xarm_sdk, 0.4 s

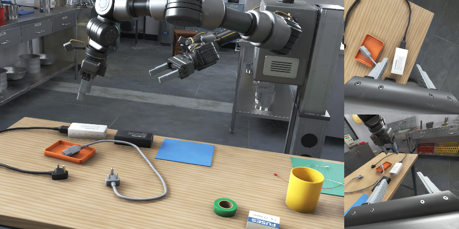R 471 253 179, 77 54 -34, 57 -82 0, 80. L 665 452 150, 28 3 -96, 14 -99 1, 72. Camera 197 1571 555, 15 -92 -36, -98 -18 7
right.set_servo_cartesian([471.3, 252.7, 178.8, -179.5, -69.9, 34.5])
right.set_gripper_position(617)
left.set_servo_cartesian([665.3, 451.6, 150.1, 179.7, -16.1, 8.2])
left.set_gripper_position(555)

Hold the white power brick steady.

finish()
